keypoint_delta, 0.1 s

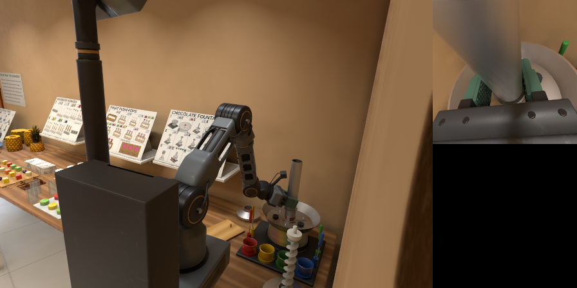R 334 521 980, 94 34 6, 6 0 -100, 45. Base. Camera 727, 1 28 96, 100 -4 0

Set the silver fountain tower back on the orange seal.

R500500500499500520501500478 B500500500
